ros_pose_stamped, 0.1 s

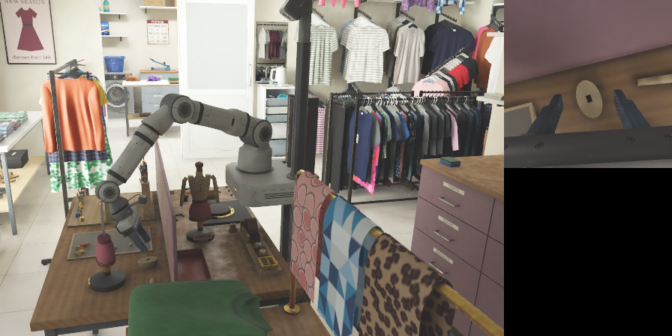R 537 312 90, -49 8 -87, 17 99 0, 68. Base. Camera 565 1736 786, -26 -92 -29, -96 27 2
pose: {position: {x: 0.5369, y: 0.3120, z: 0.0903}, orientation: {x: -0.083, y: -0.963, z: -0.020, w: 0.257}}
gripper: {position: 0.0675}
base: {forward: 0.0000, left: 0.0000, turn_left: 0.000}

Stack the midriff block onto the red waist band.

pose: {position: {x: 0.5360, y: 0.3121, z: 0.0805}, orientation: {x: -0.081, y: -0.963, z: -0.020, w: 0.257}}
base: {forward: -0.0001, left: 0.0000, turn_left: 0.000}
